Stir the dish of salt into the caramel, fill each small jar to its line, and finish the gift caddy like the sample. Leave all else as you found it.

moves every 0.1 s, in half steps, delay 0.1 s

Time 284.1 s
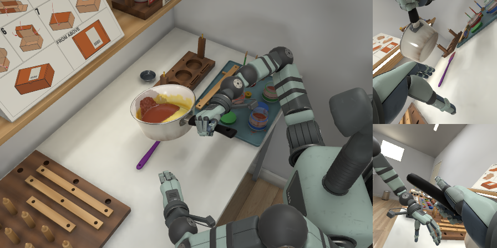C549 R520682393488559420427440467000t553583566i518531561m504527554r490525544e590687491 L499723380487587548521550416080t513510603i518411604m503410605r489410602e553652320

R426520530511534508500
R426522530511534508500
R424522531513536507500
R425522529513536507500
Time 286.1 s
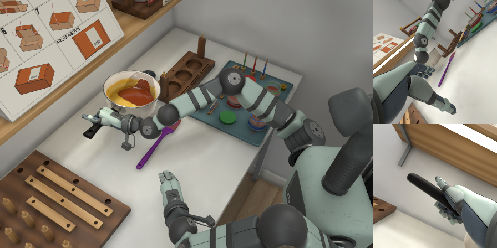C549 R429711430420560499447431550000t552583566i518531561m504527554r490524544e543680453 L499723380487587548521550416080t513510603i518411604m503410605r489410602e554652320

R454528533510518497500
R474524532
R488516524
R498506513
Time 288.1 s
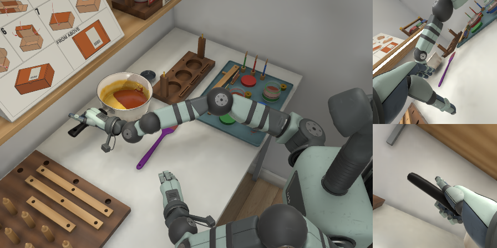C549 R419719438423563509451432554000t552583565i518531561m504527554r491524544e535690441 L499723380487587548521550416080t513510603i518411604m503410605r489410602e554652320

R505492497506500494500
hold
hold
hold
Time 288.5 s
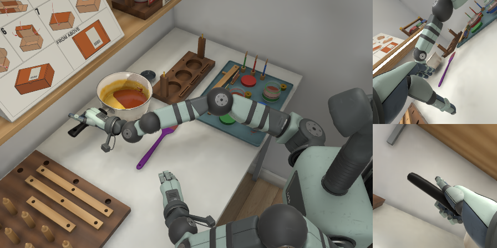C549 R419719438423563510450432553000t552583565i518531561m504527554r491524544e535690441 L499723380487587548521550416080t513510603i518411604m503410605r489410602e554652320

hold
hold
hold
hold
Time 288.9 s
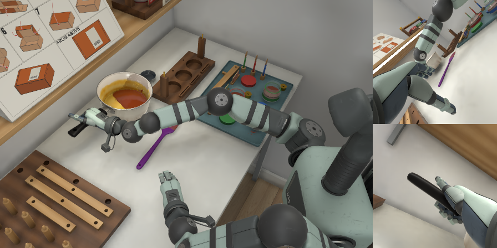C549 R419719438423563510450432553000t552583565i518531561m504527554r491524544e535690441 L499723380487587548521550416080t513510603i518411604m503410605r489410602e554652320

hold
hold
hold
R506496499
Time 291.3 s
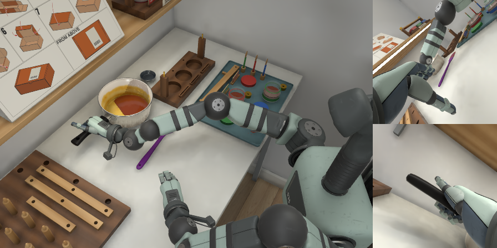C549 R419729438424564510450432553000t553582566i518530561m504527554r491525543e533695441 L499723380487587548521550416080t513510603i518411604m503410605r489410602e554652320

R504502500
R504502500
R504494498504500495500
hold
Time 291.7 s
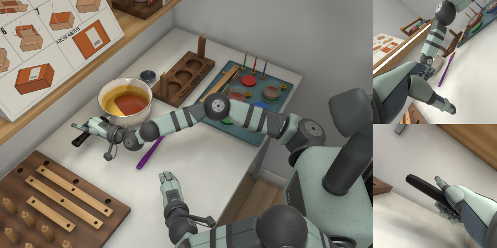C549 R419730438425565510449432552000t554582566i518530561m504527553r491525543e533695440 L499723380487587549521550416080t513510603i518411604m503410605r489410602e554652320

hold
hold
R506494499
R506494499504500498500
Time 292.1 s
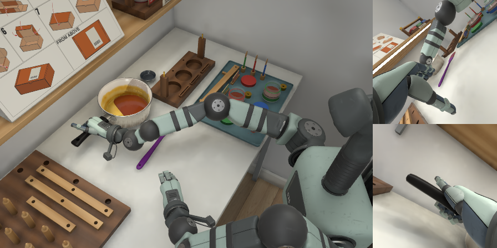C549 R419730438425565510448432552000t553582566i518530561m504527553r491525543e533695440 L499723380487587548521550416080t513510603i518411604m503410605r489410602e554652320

hold
hold
hold
hold
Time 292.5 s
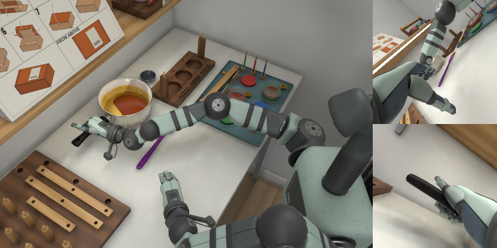C549 R419730438425565510449432552000t553582566i518530561m504527553r491525543e533695441 L499723380487587548521550416080t513510603i518411604m503410605r489410602e554652320

hold
hold
hold
hold
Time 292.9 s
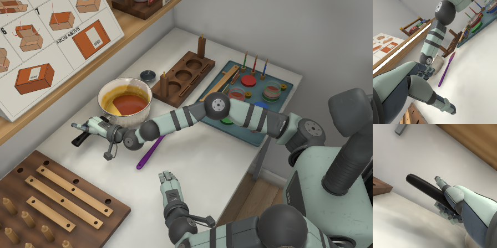C549 R419730438425565510449432552000t553582566i518530561m504527553r491525543e533695441 L499723380487587548521550416080t513510603i518411604m503410605r489410602e554652320

hold
hold
R504498498498500505500t500499501i501501494m501502495r500503497
Ri501505503m501504506r500502510
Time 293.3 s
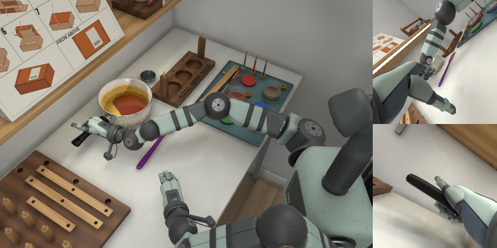C549 R419730438425565510449432552000t553582566i518530561m504527553r491525543e533695441 L499723380487587548521550416080t513510603i518411604m503410605r489410602e554652320

R504500500i501519518m501517527r500511530
Rt500499501i501532524m500537536r499531543
Ri501531520m501540531r498538535
Rt501499501i501523511m501529515
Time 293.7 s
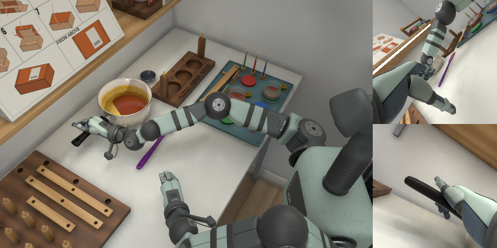C549 R419730438423563509450432553000t553582566i519552582m505548584r490541578e533695441 L499723380487586549521550416080t513510603i518411604m503410605r489410602e554652320

Rt502498501m499513505r499516505
Ri500504501m500505501r500507501
Ri500501500
hold
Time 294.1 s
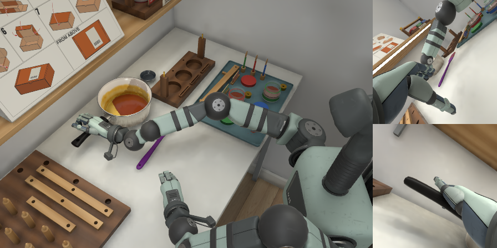C549 R419730438423563509450432553000t554580567i519568588m504569593r489564589e533695441 L499723380487587549521550416080t513510603i518411604m503410605r489410602e553652320

Rt501499500
hold
hold
hold
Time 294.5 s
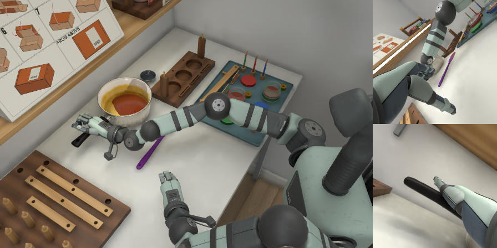C549 R419730438423563509450432553000t554580567i519568588m504571593r489566589e533695441 L499723380487587549521550416080t513510603i518411604m503410605r489410602e553652320

hold
hold
hold
hold
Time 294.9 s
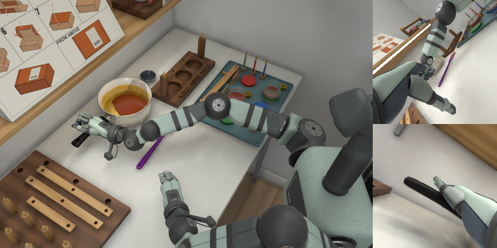C549 R419730438423563509450432553000t555579567i519568588m504571593r489566589e533695441 L499723380487587549521550416080t513510603i518411604m503410605r489410602e553652320

Rt500501500
hold
Rt499501500
Rt499500500
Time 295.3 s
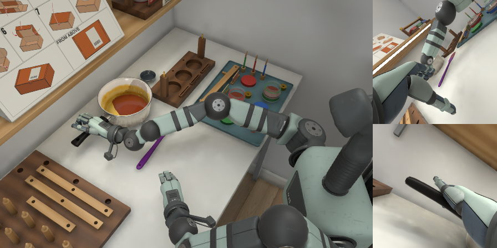C549 R419730438423563509450432553000t555580567i519568588m504571593r489566589e533695441 L499723380487586549521550416080t513510603i518411604m503410605r489410602e554652320

Rt498501500
Rt500499500
Rt500500499
Rt501500500
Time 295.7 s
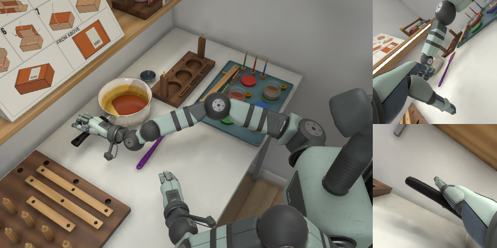C549 R419730438423563509450432553000t554581567i519568588m504571593r489566589e533695441 L499723380487587549521550416080t513510603i518411604m503410605r489410602e553652320

hold
hold
Rt498500500
Rt496501500
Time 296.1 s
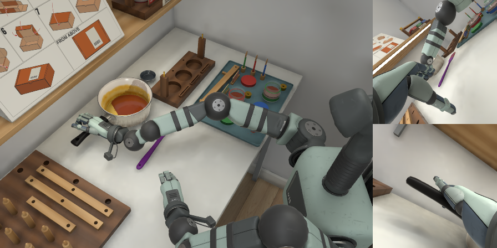C549 R419730438423563509450432553000t555581567i519568588m504571593r489566589e533695441 L499723380487586549521550416080t513510603i518411604m503410605r489410602e553652320

Rt497501500
R512490498t501499500
R525480496
R537468494t503498501
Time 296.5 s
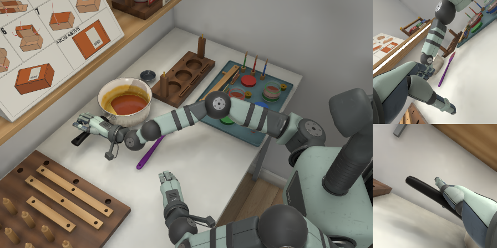C549 R420730438423563509450432553000t552582567i519568588m504571593r489566589e534694442 L499723380487587549521550416080t513510603i518411604m503410605r489410602e553652320

R546460494t502499500
R549454494t501500500
R547456495
R532472497
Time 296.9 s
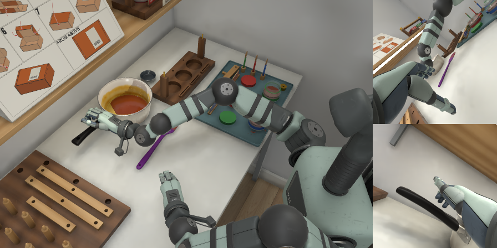C549 R429722437423563509450431553000t555580567i519568588m504571593r489566589e538686448 L499723380487586549521550416080t513510603i518411604m503410605r489410602e554652320

R512490498
hold
hold
hold
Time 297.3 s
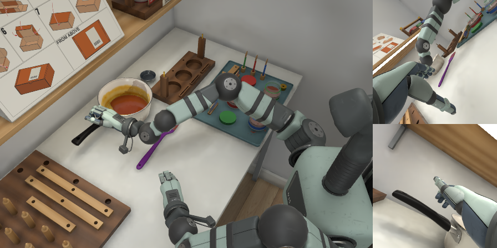C549 R432719436423563509450431553000t555580567i519568588m504571593r489566589e541683451 L499723380487587549521550416080t513510603i518411604m503410605r489410602e553652320

hold
hold
R503498501
hold
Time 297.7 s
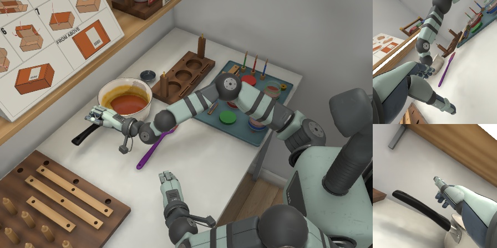C549 R433719436423563509450431553000t555580567i519568588m504571593r489566589e541683451 L499723380487587549521550416080t513510603i518411604m503410605r489410602e554652320

hold
hold
hold
Ri500500501
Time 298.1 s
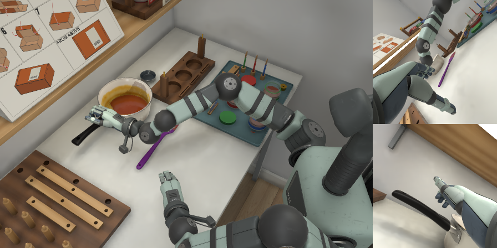C549 R433719437423563509450431553000t555580567i519568588m504571593r489566589e541683451 L499723380487587549521550416080t513510603i518411604m503410605r489410602e554652320

Rt507491505i500503506m500501501r500499500
Rt509467521i500510514m500505505r500493497
Rt494441534i501518515m500511509r501478488
Rt462424532i501515510m501516510r502471474
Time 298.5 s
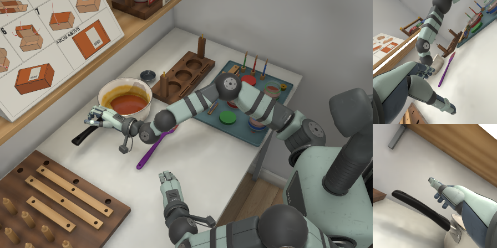C549 R433719437423563509450431553000t563563579i519575599m504574597r489562587e541683451 L499723380487587549521550416080t513510603i518411604m503410605r489410602e553652320

Rt454441519i500507503m501511506r502477472
Rt461462504i500503500m501508503
Rt481482497m500503501r501496491
Rt491491497r500499496
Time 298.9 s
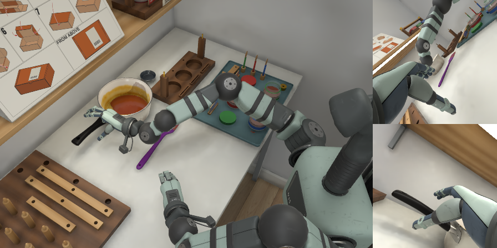C549 R433719437423563509450431553080t518495605i520588605m505589605r491535558e541683451 L499723380487587549521550416080t513510603i518411604m503410605r489410602e553652320

Rt496496499
R510498497t498506501i500498501m500497500r500500499
R537498496t499510501i500495501m500494500
R566498497t500513501i500492501m500491500
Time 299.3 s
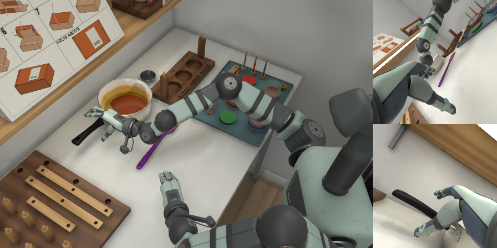C549 R434719436423563509450431553081t513493604i520588605m505588605r491534556e541683451 L499723380487587549521550416080t513510603i518411604m503410605r489410602e554652320

R580500496t500512500i500490500m500490500
R580500496t500511500i500490500m500489500
R579502495499502498500t500511500i500490500m500489500e520512537
R572500496t500512500i500489500m500489500
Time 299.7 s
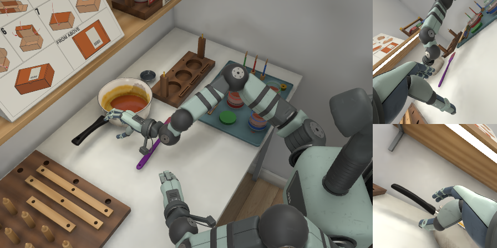C549 R448719436423563509450431553059t513506604i520577605m505578605r491534556e546681459 L499723380487587549521550416080t513510603i518411604m503410605r489410602e554652320

R544500497500500500500t500512500i500489500m500489500
R517498498t500511500i500489500m500488500
Rt500505500i500489500m500488500
Rt500503500i500495500m500495500
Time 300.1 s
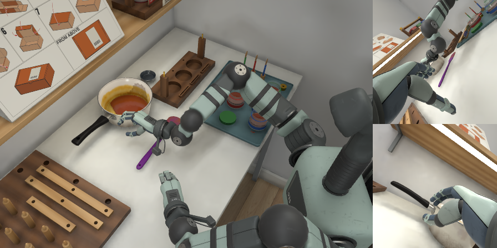C549 R458719436423563509450432553029t513521605i520562606m505562605r491534556e549683464 L499723380487587549521550416080t513510603i518411604m503410605r489410602e553652320

Rt500503500i500494500m500495500
Rt500505499i500497499m500498499r500500499
Rt500499500i500499500m500499500
R502494499t500501500i500498500m500499500 L502494499
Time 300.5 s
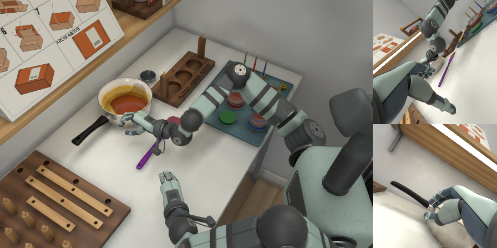C549 R458719436423563509450432553018t513525604i520555605m505556605r491534555e549683464 L499723380487587549521550416080t513510603i518411604m503410605r489410602e553652320

R502484499t501514496i499492498m500493498r500500499e498486496 L502484499e496490500
R504472498t500501500i500499500m500499500r500500501e496472497 L504472498e496474500
R503460496e496462497 L504460498e496462500
R503450496e498456496 L504450498e499458498
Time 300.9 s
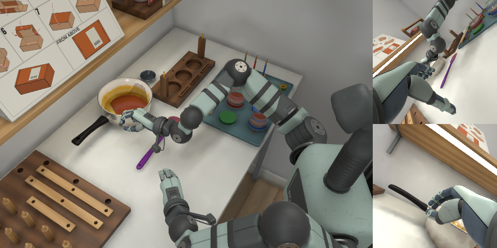C549 R457716436423563509450432553008t513531603i519551604m505552604r491534555e549680464 L499720380487587549521550416080t513510603i518411604m503410605r489410602e554649320

R504446498t500496501e501454497 L502446499e501458497
R504452498e499458498 L502452499e499462498
R504456498e499460498 L502458499e496464500
R502458499e496460497 L502460499e496464500
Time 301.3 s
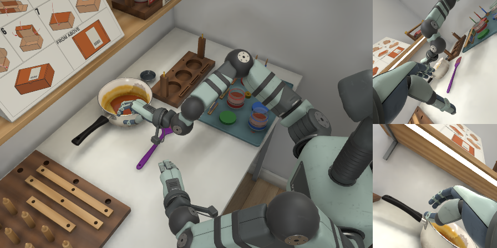C549 R458704436423563509450432553018t513524604i520555605m505555605r491534556e549670464 L499708380487587548521550416080t513510603i518411604m503410605r489410602e555639320

R502460499e496462497 L501462497e494464501
R504458498e496460497 L502458499e496462500
R504456498e496460497 L502458499e496462500
R504458498e496460497 L504458498e496462500
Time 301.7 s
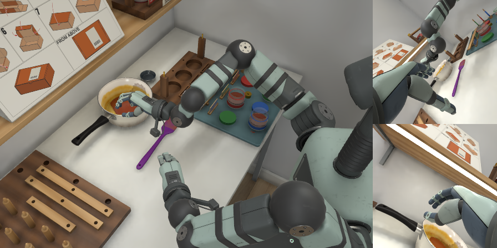C549 R457696436423563509450432553018t513524605i520555605m505555605r491534556e549661464 L499699380487587548521550416080t513510603i518411604m503410605r489410602e554631320

R504458498e496460497 L504458498e496462500
R504460498e496460497 L502460499e495462498
R503462496e496462497 L502462499e493464499
R501470497e495466498 L502470499e489468501
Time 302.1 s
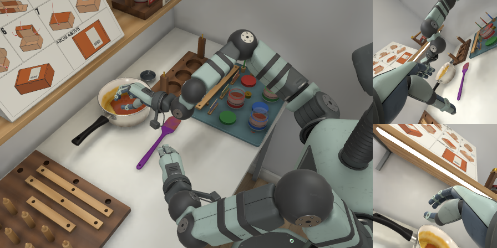C549 R458687436423563509450432553018t513524605i520555605m505555605r491534556e549652464 L499691380487587548521550416080t513510603i518411604m503410605r489410602e554622320

R502482499e496478497 L504482498e491480500
Re496492497
R504498498
hold
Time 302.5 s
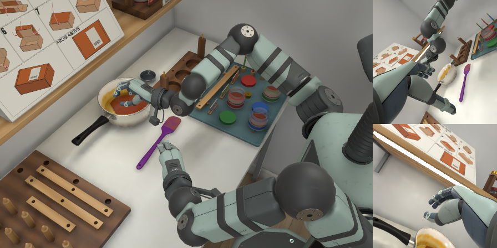C549 R457684436423563509450432553018t513524605i520555605m505555605r491534556e549648464 L499688380487587548521550416080t513510603i518411604m503410605r489410602e553617320

hold
hold
B499499497
B496497486
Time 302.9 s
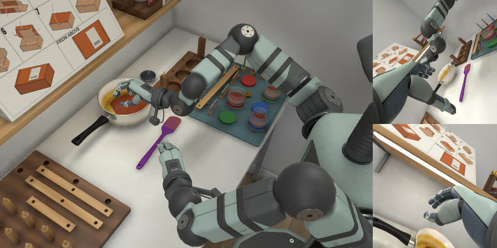C549 R457684436423563509450432553018t513524605i520555605m505555605r491534556e549648464 L499688380487587549521550416080t513510603i518411604m503410605r489410602e554617320

L502498499 B492495472
B488492457
B484490445
B481488435
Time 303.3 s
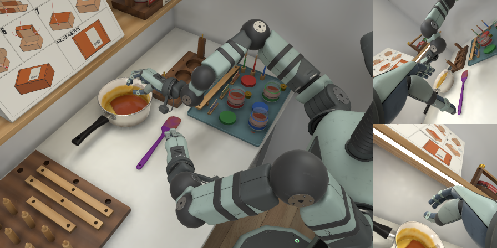C549 R468684453424563517455432558018t513524605i520555605m505555605r491534556e559648471 L505688393492586550513550415080t513510603i518411604m503410605r489410602e553617326

B479487430
B479487427
B479487428
B480487431
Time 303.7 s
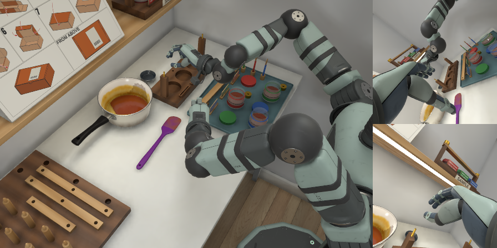C549 R499684488429563532469432566018t513524605i520555605m505555605r491534556e590647485 L522688422502587550495550414080t513510603i518411604m503410605r489410602e555617345

B482489440
B485491449
B489493462
B494495476
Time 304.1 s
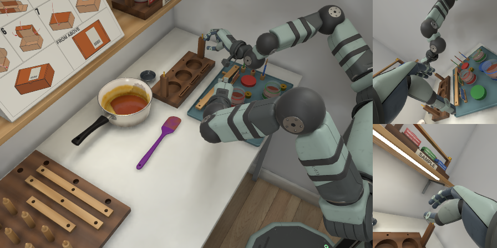C549 R530684511436563543480432570018t513524605i520555605m505555605r491534556e620647493 L541687442511587549480550416080t513510603i518411604m503410605r489410602e560617362

hold
hold
hold
hold
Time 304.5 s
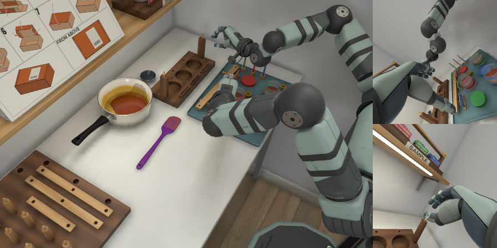C549 R533684514437563545482432571018t513524605i520555605m505555605r491534556e627648494 L543688445513587549478550416080t513510603i518411604m503410605r489410602e561617366

hold
hold
hold
hold
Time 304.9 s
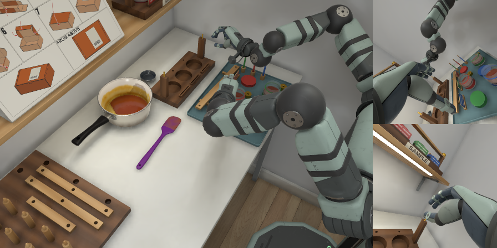C549 R534684514437563545482432571018t513524605i520555605m505555605r491534556e627647494 L544687445512587549478550416080t513510603i518411604m503410605r489410602e561617366

hold
hold
R515504499497496490500
R529514503493492479500
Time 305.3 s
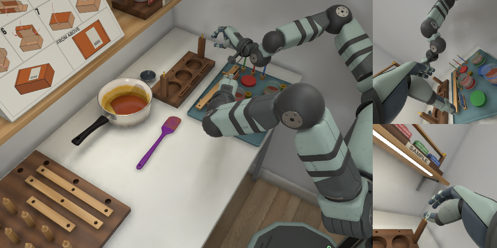C549 R534684514438564545481432571018t513524605i520555605m505555605r491534556e627647494 L543688445512587549478550416080t513510603i518411604m503410605r489410602e561617366

R538528507492488472500
R540538508489484470500
R539544509487480471500
R539544509487480471500
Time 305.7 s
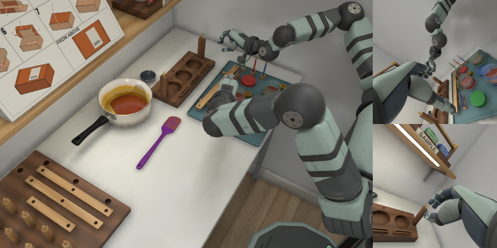C549 R542692516448578534461443572018t513524605i520555605m505555605r491534556e637646497 L543688445512586549478550416080t513510603i518411604m503410605r489410602e561617366

R539546509489482470500
R539544509489482470500
R536544508487480471500
R536544508486480469500
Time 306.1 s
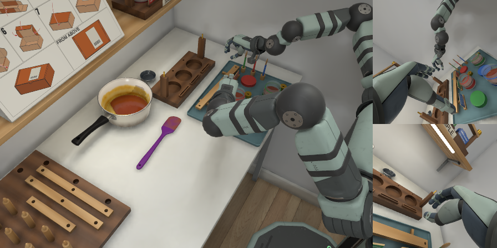C549 R550702518463591521441460570018t513524605i520555605m505555605r491534556e648649500 L543688445512587549478550416080t513510603i518411604m503410605r489410602e561617366

R537544510488482468500
R537546510489482470500
R536546508487482471500e506518506
R536544508487482471500e496514505
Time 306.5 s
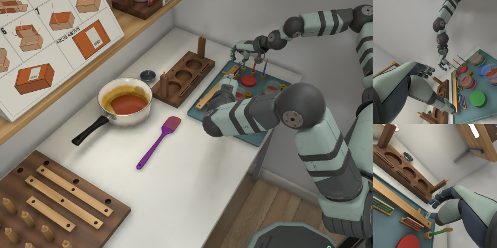C549 R559713520483598508424482563018t513524605i520555605m505555605r491534556e652651501 L543688445512587549478550416080t513510603i518411604m503410605r489410602e561617366

R531538506490486476500
R522528504492488481500
R513514500
R505504497500498496500
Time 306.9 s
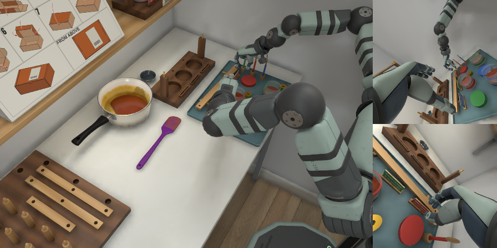C549 R565721522499600500417499555018t513524605i520555605m505555605r491534556e652653502 L543688445512587549478550416080t513510603i518411604m503410605r489410602e561617366

hold
hold
R479524507501496502500
R462550513501490502500
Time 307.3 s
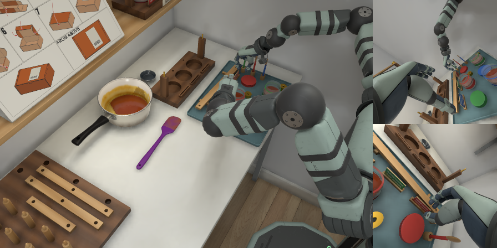C549 R565721522500600500416500555018t513524605i520555605m505555605r491534556e651653502 L543688445512587549478550416080t513510603i518411604m503410605r489410602e561617366

R471556509500492500500
R489544501
R501524497
hold
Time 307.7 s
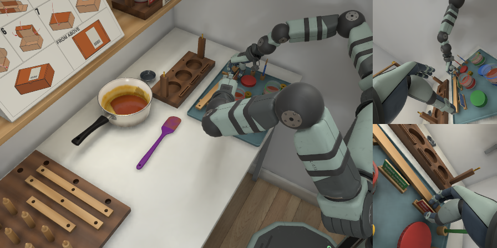C549 R559732524500600500414500551018t513524605i520554605m505555605r491534556e645656502 L543688445512587548478550416080t513510603i518411604m503410605r489410602e561617366

hold
hold
hold
hold
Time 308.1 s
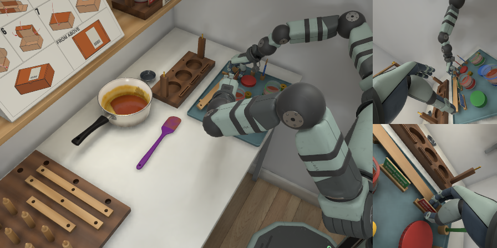C549 R560733524500600500414500551017t513524605i520554605m505555605r491534556e645657502 L543688445512587549478550416080t513510603i518411604m503410605r489410602e561617366

hold
R499498498
hold
hold
